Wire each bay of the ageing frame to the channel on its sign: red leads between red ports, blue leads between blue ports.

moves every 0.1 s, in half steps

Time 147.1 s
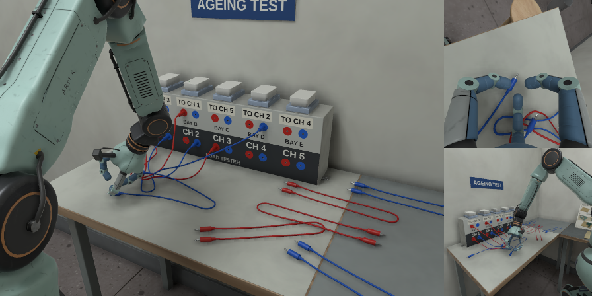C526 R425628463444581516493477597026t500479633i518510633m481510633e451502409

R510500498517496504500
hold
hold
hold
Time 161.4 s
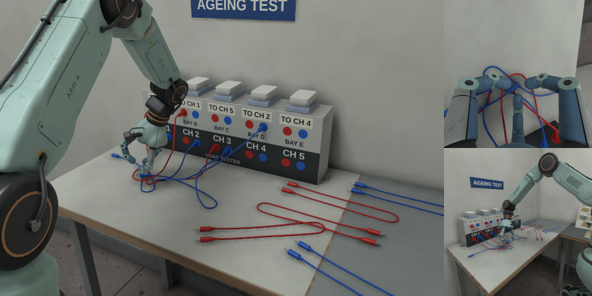C526 R439623478458591503460479589026t500479633i518510632m481511632e451507413

R488546524500502500500
R489544522500502500500
R494526513
R497508503
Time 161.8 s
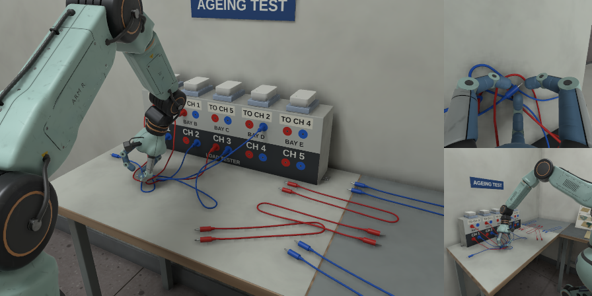C526 R437631482458591503460479589026t500479633i518510632m481511632e451514418

R500500500
hold
hold
R505508509501500508500
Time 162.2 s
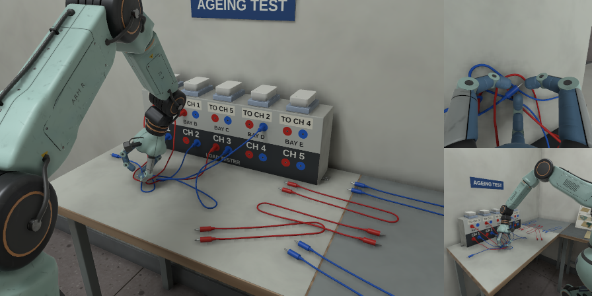C526 R437631482457590503460478589026t500479633i518510632m481511632e451514418

R512516517501502514500
R510520513500502510500
R502518504
R498512499
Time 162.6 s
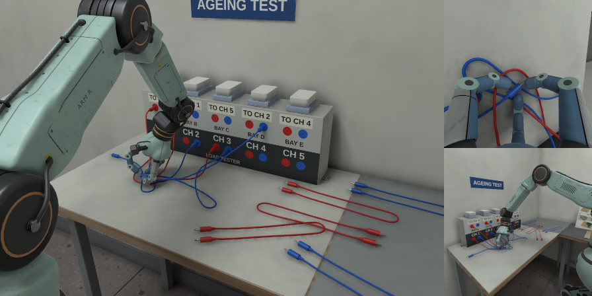C526 R439634485452588503463476590026t500479633i518510632m482511632e453519421

hold
hold
Rt500504500i496498500m503496500
hold
Rt500504500i496498500
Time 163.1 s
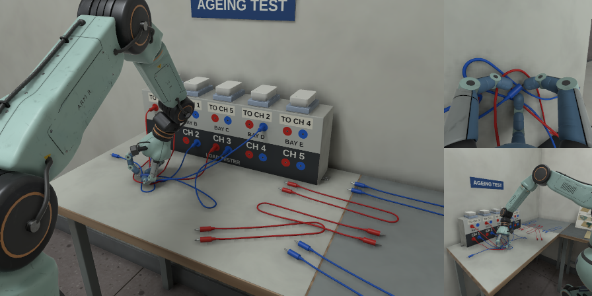C526 R439635484452588503463476590020t500482632i516509633m484510632e453519421

Rt500504500i496498500m503497500
Ri496498500m504498500
Rt500504500i496498500m504498500
Rt500504500i496497500m504498500
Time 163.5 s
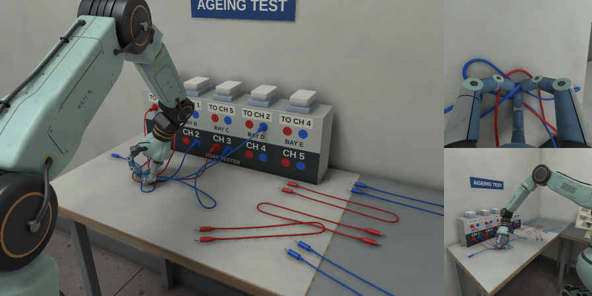C526 R439635484452588503463476590012t500486632i511507633m488508632e453519421

Rt500499500i496497500m499500500
Rt500501499i498498498m502498498
Rt500505497i493496495m507495495
Rt500504498i495497496m506496497
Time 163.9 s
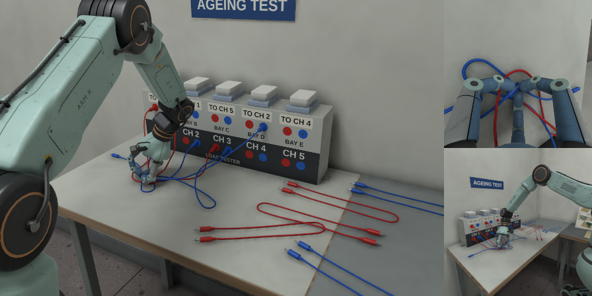C526 R439635484452588503463476590009t500486632i510505632m488507632e453519421

Rt500505498m506496497
Ri495497497m506495496
Rt500505497i495497496m507495495
Rt500506496i494497496m508494494
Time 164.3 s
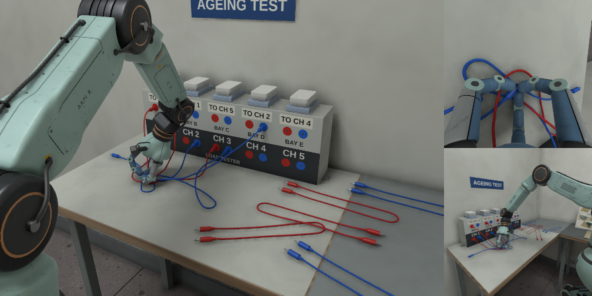C526 R439635484452588503463476590007t500487633i508504631m489508633e454519421

hold
Rt500507496i493497496m509493493
Ri494497496
hold
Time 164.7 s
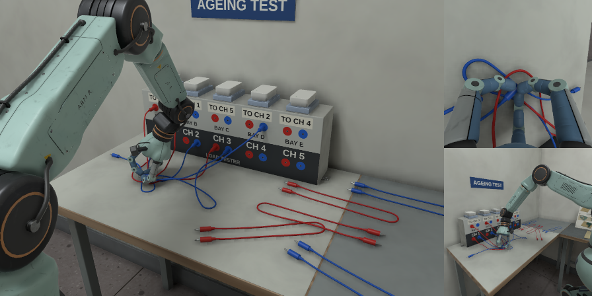C526 R439635484452588503463476590006t500487633i506504630m489508633e453519421

Ri495497497
R499500502
R496490502
R490476500
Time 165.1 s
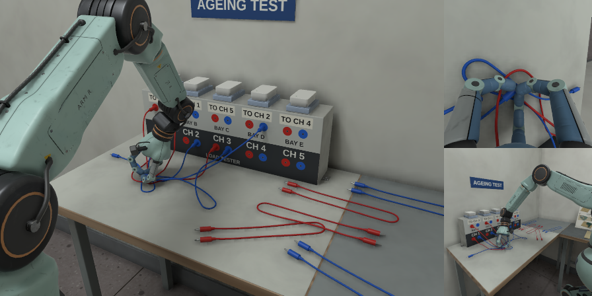C526 R438634485452588503463476590004t500487633i504502628m490508633e453519421

R470476496500498500500
R447490492500494500500
R434498492500494500500
R432500491500494500500
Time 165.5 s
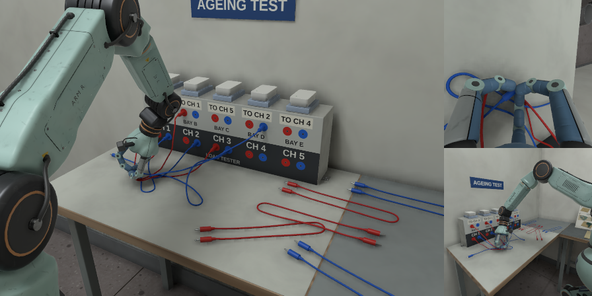C526 R429631483452588502460476588003t500488633i504502628m491508633e448515420

R434500489499492502500
R431500490500492503500
R430500491500494500500t500507496i497498499m509492493
R431502490500494500500t500508495i495498498m510491492
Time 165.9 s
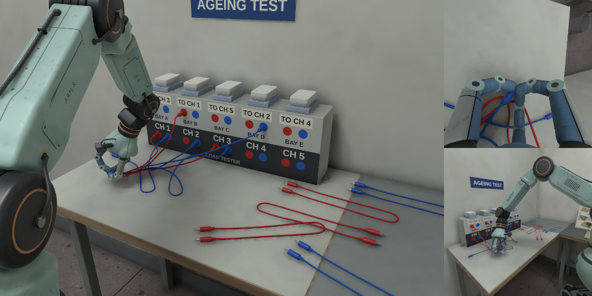C526 R416631482452587500456476587003t500488633i503502628m491509632e441514420

R451508493500494500500t500509494i495497497m510491492
R481514498i494497496
R499518502t500511493m509491493
R502520501t500510494m508492494
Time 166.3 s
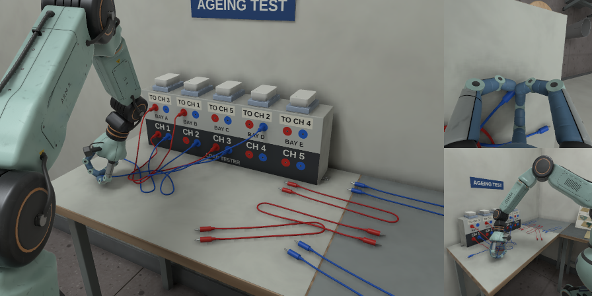C526 R408633481452588498453476585001t500488633i503501628m494508631e438515422

R500516500t500504497i497499498m504496497
Rt500499500i501500500m499500500
Rt500497500i502501500m498501500
Rt500490500i512507502m490504501
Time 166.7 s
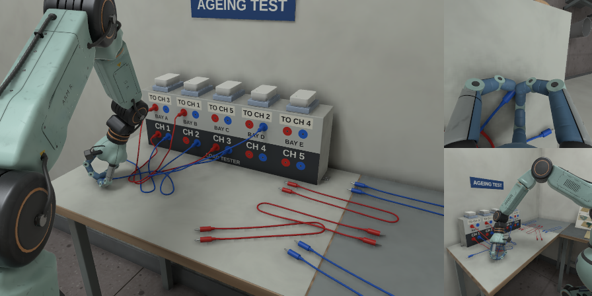C526 R408635481452588498453476585003t500487634i504501629m493509632e438516423

Rt500492499i513508503m490503501
Ri511507503m491501501
Ri506504502
hold
